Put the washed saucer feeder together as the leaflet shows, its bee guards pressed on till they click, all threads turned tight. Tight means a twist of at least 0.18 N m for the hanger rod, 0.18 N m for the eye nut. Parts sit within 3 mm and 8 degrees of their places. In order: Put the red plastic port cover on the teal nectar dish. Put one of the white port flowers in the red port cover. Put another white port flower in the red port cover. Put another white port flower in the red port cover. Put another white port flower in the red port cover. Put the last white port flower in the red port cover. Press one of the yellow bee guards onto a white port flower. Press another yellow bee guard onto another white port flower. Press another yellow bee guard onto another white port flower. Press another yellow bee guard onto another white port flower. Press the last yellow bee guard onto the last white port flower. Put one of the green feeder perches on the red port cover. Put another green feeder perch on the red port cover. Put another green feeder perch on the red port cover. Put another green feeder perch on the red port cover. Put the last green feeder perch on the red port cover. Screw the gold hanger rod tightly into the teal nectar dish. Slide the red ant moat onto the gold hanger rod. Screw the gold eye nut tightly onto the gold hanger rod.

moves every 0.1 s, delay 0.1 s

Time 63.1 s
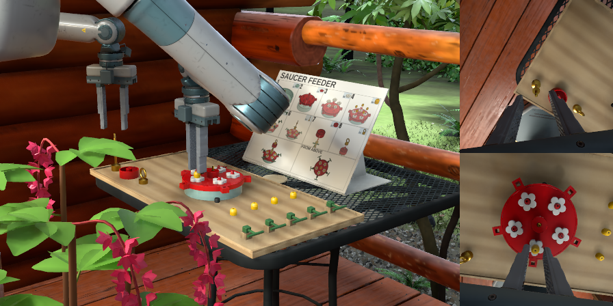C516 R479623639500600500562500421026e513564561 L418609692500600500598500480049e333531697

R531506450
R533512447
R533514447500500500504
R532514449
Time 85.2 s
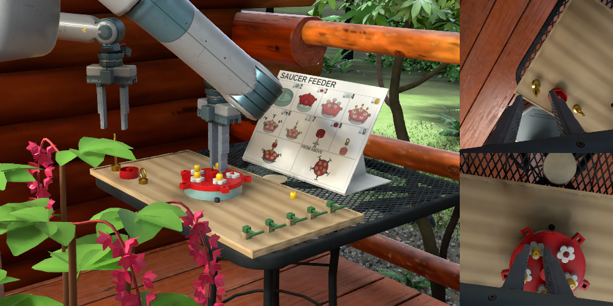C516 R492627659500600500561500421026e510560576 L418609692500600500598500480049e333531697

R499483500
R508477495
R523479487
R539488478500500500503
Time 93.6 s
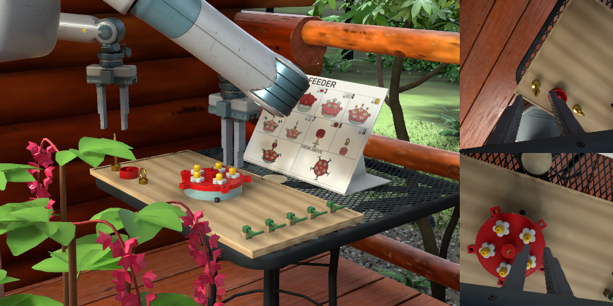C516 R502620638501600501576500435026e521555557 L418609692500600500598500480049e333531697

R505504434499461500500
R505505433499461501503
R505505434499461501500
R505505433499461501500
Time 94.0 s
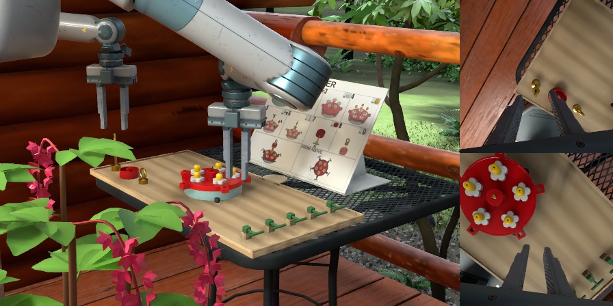C516 R504622616501600501597500474029e528548538 L418609692500600500598500480049e333531697

R505504433500461500500
R505504433500461500500
R504504433500461500500
R504504436499463500500
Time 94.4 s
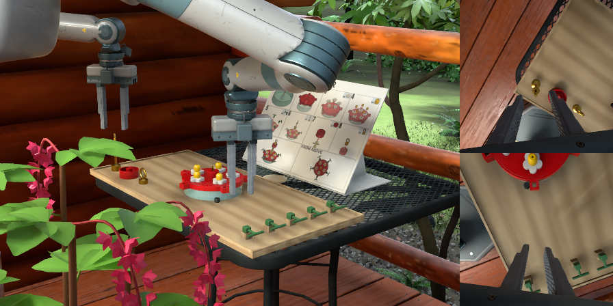C516 R506624594501600501598499520029e533536518 L418609692500600500598500480049e333531697

R504504439499465500500
R503505449499470501500
R503508463500479501500
R501508478500487501500
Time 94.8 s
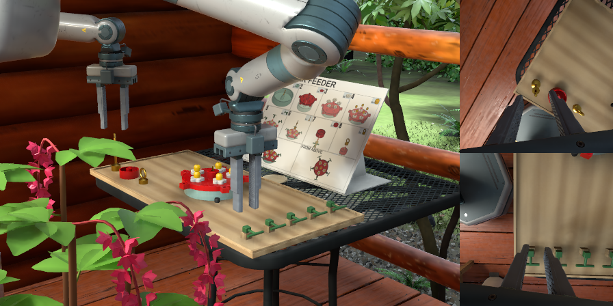C516 R508626573500600500582500558029e534521501 L418609692500600500598500480049e334531697

hold
hold
hold
hold
R498508500
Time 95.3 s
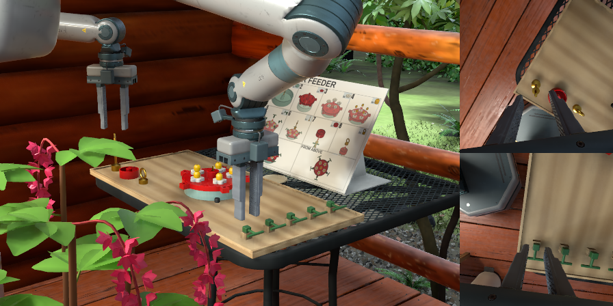C516 R508628571500600500578500562029e533519500 L418609692500600500598500480049e334531697

R498516500499500499500
R498522499
R500520499
R499513499
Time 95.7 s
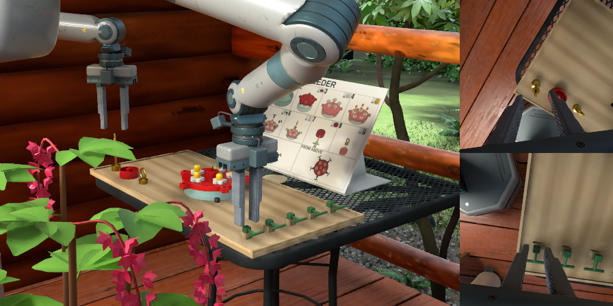C516 R508632571500600500578500562029e533523501 L418609692500600500598500480049e334531697

R499506500500500499471
hold
hold
hold
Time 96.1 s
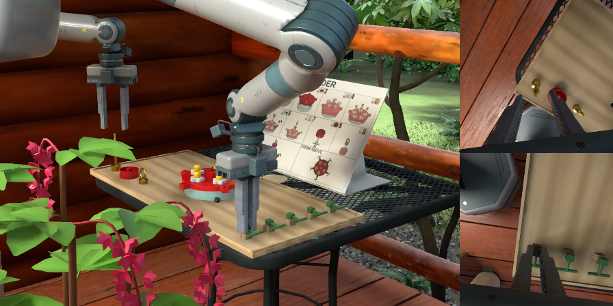C516 R508636571501600499578500562013e532525502 L418609692500600500598500480049e334531697

R499498500
R499489500
R497478502501502500500
R490472514500510500500
R482473528500520501500
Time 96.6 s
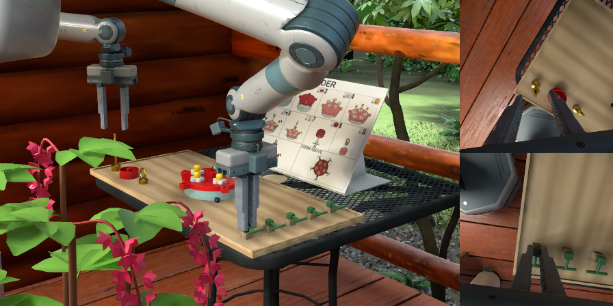C516 R508633571501600499579500562013e533524502 L418609692500600500598500480049e334531697

R474481542499530501500
R471488551498536500500
R467493555498539500500
R467494556498540499500e489550555
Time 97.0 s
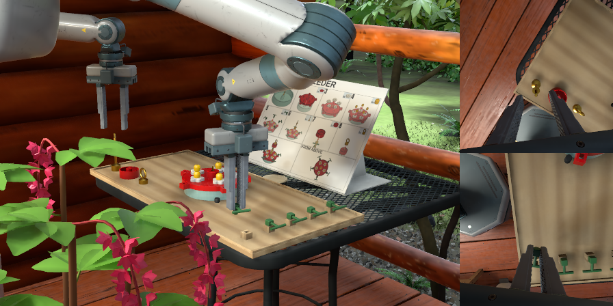C516 R500626585500600498595501531013e532536513 L418609692500600500598500480049e334531697

R466494556499540499500
R466494556499540499500
R466494556499540500500
R466495556499540500500
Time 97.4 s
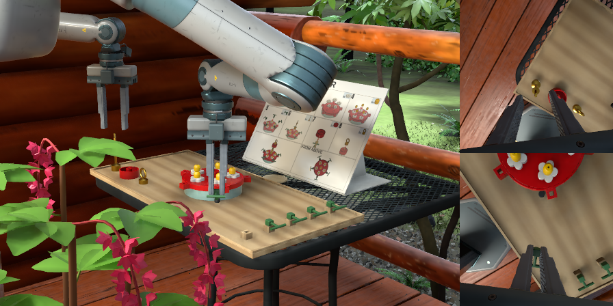C516 R490624601499600497600501491013e528548527 L418609692500600500598500480049e334531697

R466495555499540500500
R467495554499539499500
R471495547499534499500
R476495540499529499500e478515545
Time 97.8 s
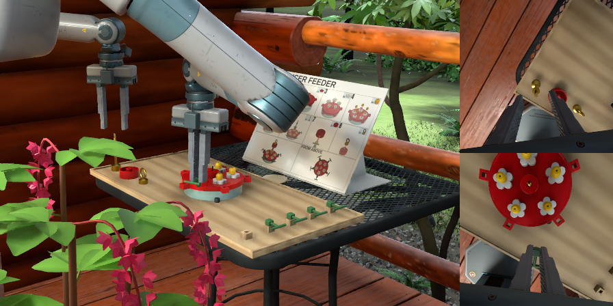C516 R479623620497600496585501447013e518561546 L418609692500600500598500480049e334531697

R482497530500522500500e489504535
R486498522500517500500e493500526
R491501514500510500500e495501516
R495503507500506500500
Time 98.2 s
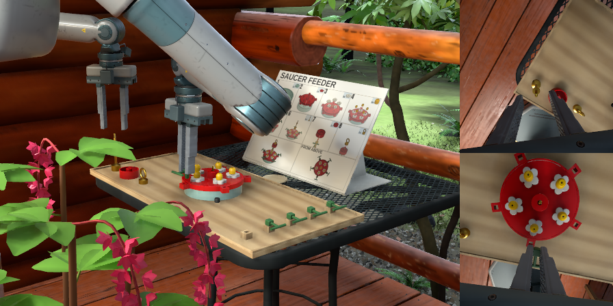C516 R472622632496600496566499425013e513565559 L418609692500600500598500480049e334531697

R497504503
hold
hold
hold
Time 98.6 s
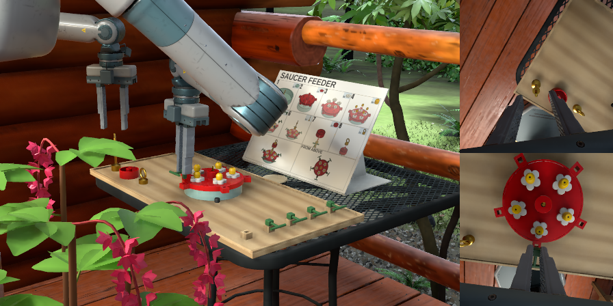C516 R471623634496600496562499421013e511565561 L418609692500600500598500480049e333531697

R500499499
hold
hold
R501499499
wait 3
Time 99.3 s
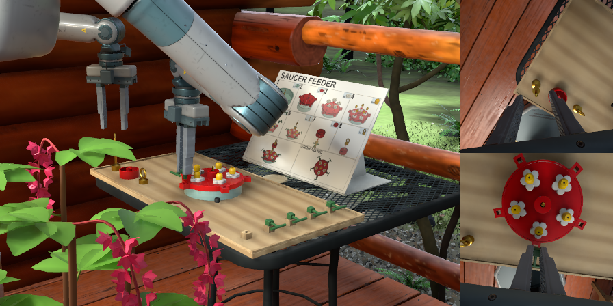C516 R471623634496600496562499421013e511565561 L418609692500600500598500480049e333531697

R499503499502500498500
R498507499503500497500
R498510498
R499511499
R499509499
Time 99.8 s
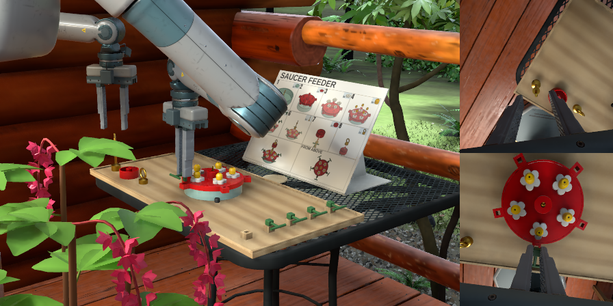C516 R471625634498600498562500421013e511566560 L418609692500600500598500480049e333531697

R499507500
R500505499
R501505499
hold
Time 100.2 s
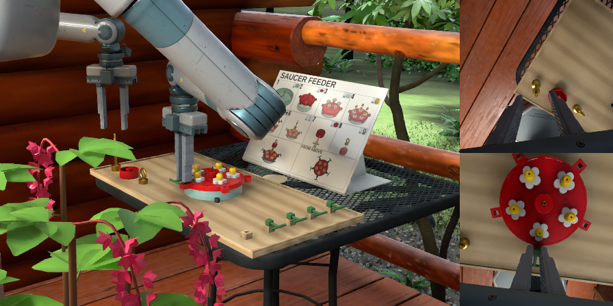C516 R471628634499600498562500421013e510567559 L418609692500600500598500480049e333531697

hold
hold
hold
R499499500500500500510
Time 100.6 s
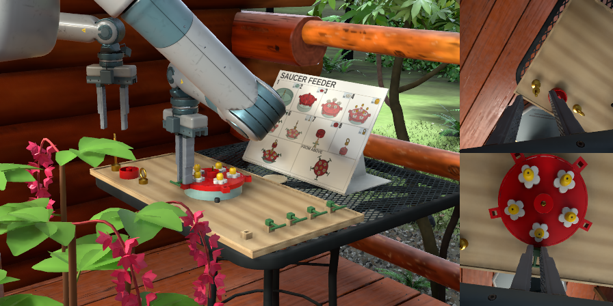C516 R471629634498600499562500421013e510567559 L418609692500600500598500480049e333531697

R499499500500500500509
hold
hold
R500493499
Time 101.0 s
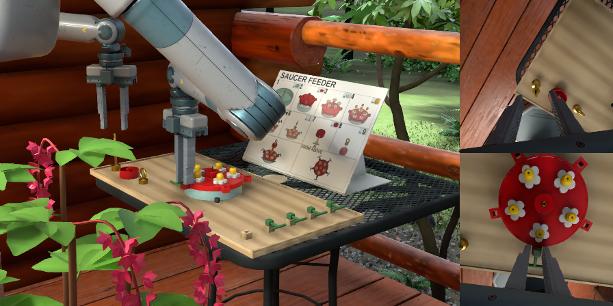C516 R471629634498600498562500421022e510567559 L418609692500600500598500480049e334531697

R500482499
R503469496500497499500
R507460491500493499500e522475504
R517466480500484500500e533465492
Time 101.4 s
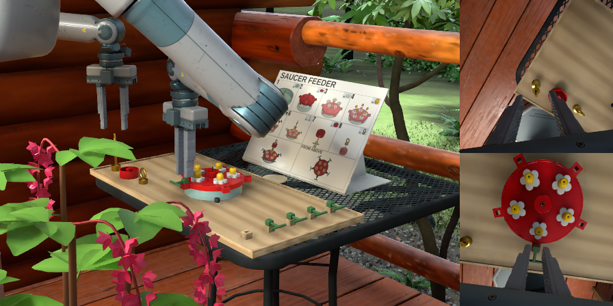C516 R472623633499600499563500422022e511566560 L418609692500600500598500480049e334531697

R529481467500473500500
R539497456500464501503
R544506450500460501500
R545508449500459501500
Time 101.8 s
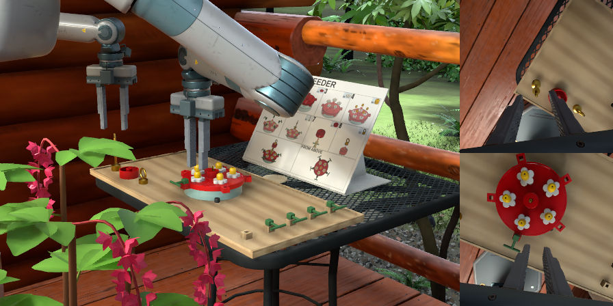C516 R483618621499600499587500451025e525551547 L418609692500600500598500480049e333531697

R545509449500458500500
R544508450500458500500
R544508449500458500500
R545508449500458500504
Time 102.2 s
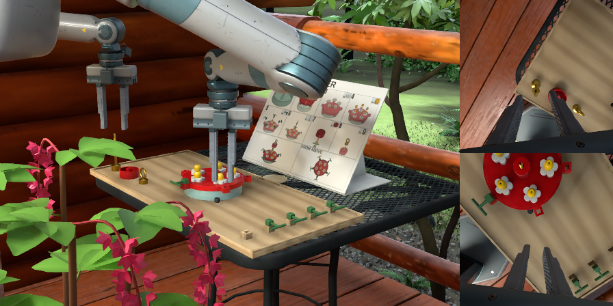C516 R499621604500600499600500497025e533539528 L418609692500600500598500480049e333531697

R545508449500458500500
R544508451500459500503
R541508454501462500500
R534508461501468500500
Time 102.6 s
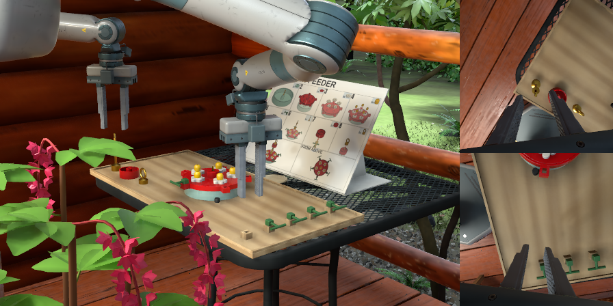C516 R514624588500600499590500543030e536525512 L418609692500600500598500480049e333531697

R525510472500477500500
R514509484500486500500
hold
hold
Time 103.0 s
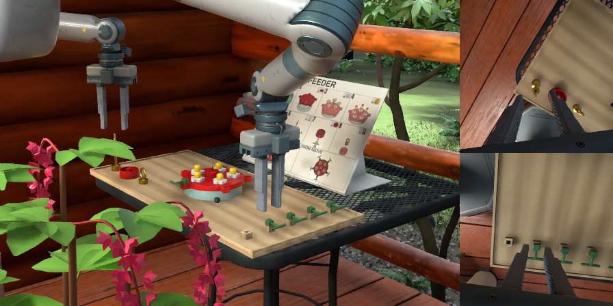C516 R521627581500600500579500561030e536520507 L418609692500600500598500480049e333531697

R499499499
hold
hold
hold
hold
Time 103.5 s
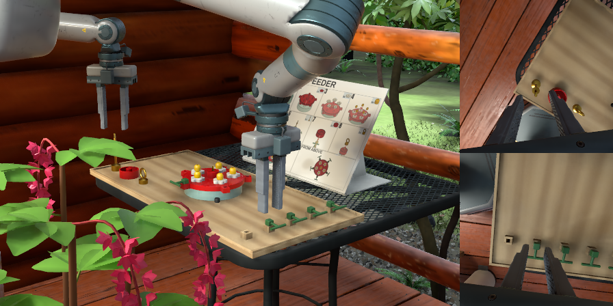C516 R521627580500600500579500561030e536520507 L418609692500600500598500480049e334531697

R498499500
R497499501
hold
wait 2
R499508500
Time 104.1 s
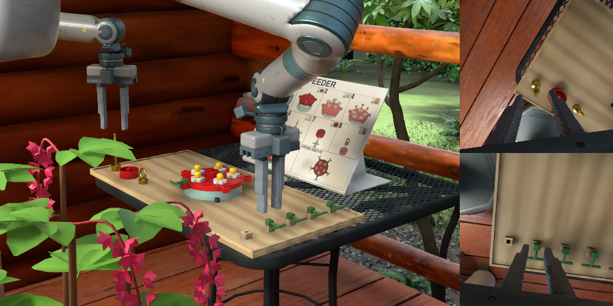C516 R521627581500600500579500561030e535521507 L418609692500600500598500480049e334531697

R499516500
R499522500
R499520500
R499513500
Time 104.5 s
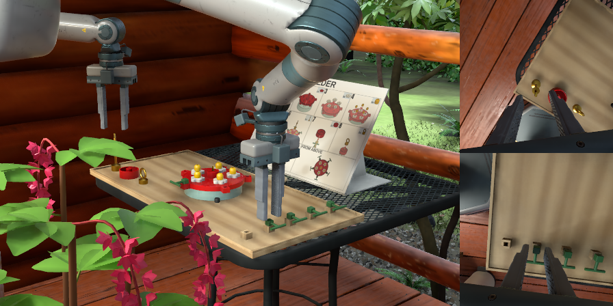C516 R521633581500600500579500561030e535523508 L418609692500600500598500480049e334531697

R499506500500500499471
hold
hold
hold
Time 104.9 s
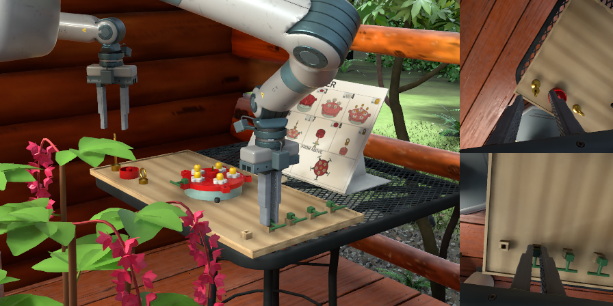C516 R521635581501600500579500561013e535525509 L418609692500600500598500480049e334531697

R499497499
R498488499
R498477501500501500500
R493468508500508500500
R488467517500518500500e504496510
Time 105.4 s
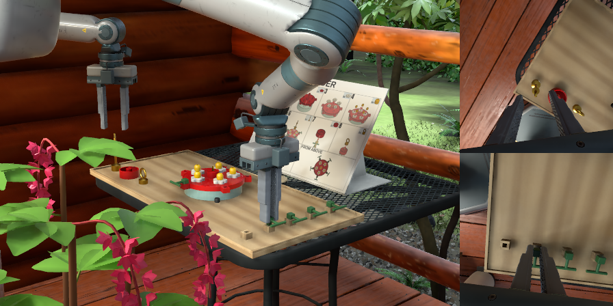C516 R521633581501600499579500561013e535524508 L418609692500600500598500480049e334531697

R481475529500530500500
R475484538499538500500
R472491543499544500500
R471493545499546500500
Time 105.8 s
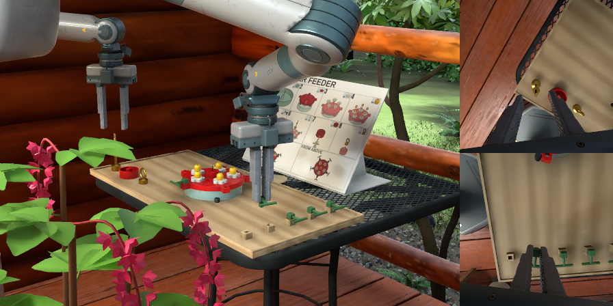C516 R515624589500600499593500536013e536525513 L418609692500600500598500480049e334531697

R470494545499547500500
R470494545500547499500
R470495545500547499500
R470495546500547499500e486532548
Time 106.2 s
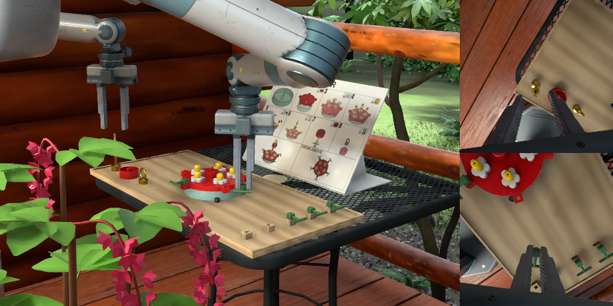C516 R506622604499600498599500483013e533537527 L418609692500600500598500480049e334531697

R469494546500547500500
R469494546500547500500
R469494545500547500500
R470494545500547500500
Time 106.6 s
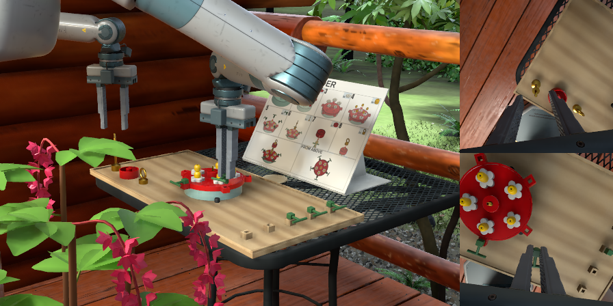C516 R496620619498600498575500434013e528548542 L418609692500600500598500480049e334531697

R470494545500547500500
R470495546500547501500
R470495546500547501500
R470495546501547500500
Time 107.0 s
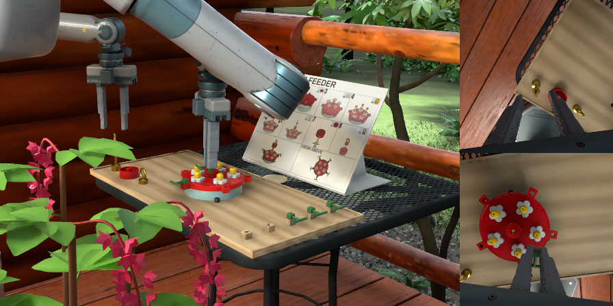C516 R486619635497600499530500405013e520557557 L418609692500600500598500480049e334531697

R470494545501547500500e471514545
R471495545501546500500e474507545
R474498540501543500500e475506540
R478503534500537501500
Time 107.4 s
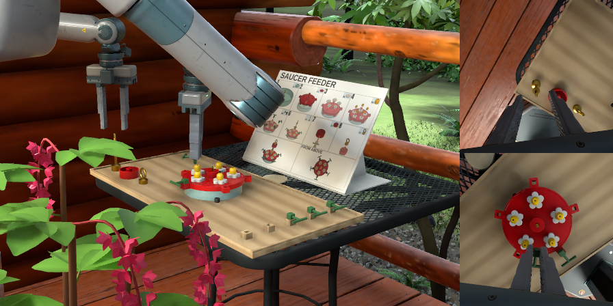C516 R476617650496600501476500403013e509563571 L418609692500600500598500480049e334531697

R485509522501525500500
R492513513501513500500
R496514504
R498511501
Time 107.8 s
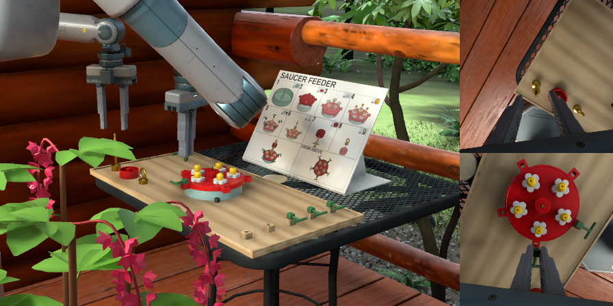C516 R470620660497600502445500416013e502566579 L418609693500600500598500480049e333531697

R499507499
R500503499500500500500
hold
hold
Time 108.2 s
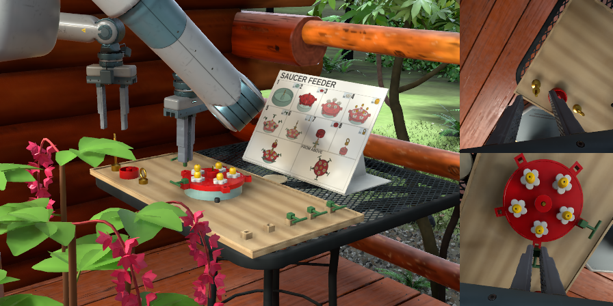C516 R470623660496600503444500417013e501567579 L418609692500600500598500480049e333531697

hold
hold
hold
R501499499
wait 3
R500503499500500501500
R500507499
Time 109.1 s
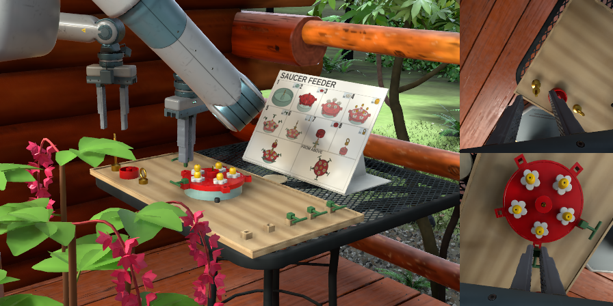C516 R470623660496600503444500417013e501567579 L418609692500600500598500480049e333531697

R500510498
R500511499
R499511499501500500500
R499510499
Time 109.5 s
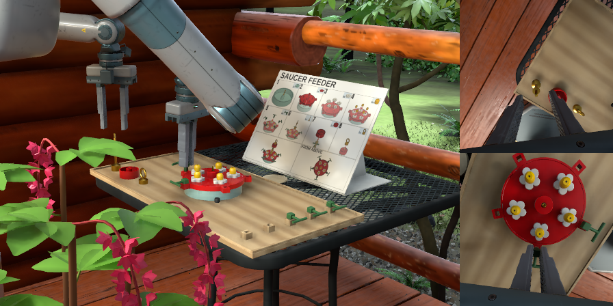C516 R470627660495600502444499417013e501568578 L418609692500600500598500480049e333531697

hold
R500503499
hold
hold
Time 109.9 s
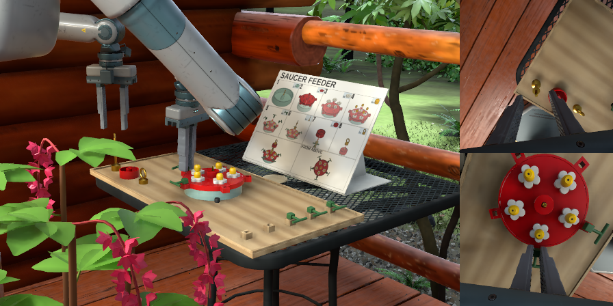C516 R470629660495600503444500417013e500569577 L418609692500600500598500480049e333531697

hold
R500499499500500500510
R500499499500500500509
hold
hold
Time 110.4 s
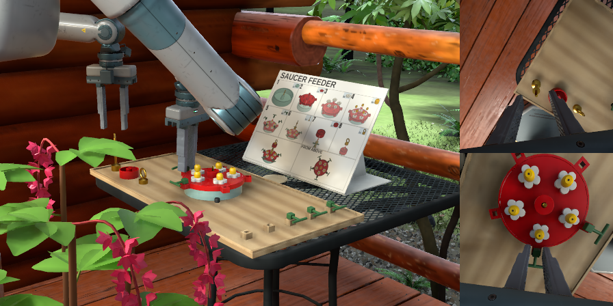C516 R470629660495600503444500417022e500569577 L418609692500600500598500480049e333531697

R499492499
R499480499
R502470496500496500500
R508466489500488499500
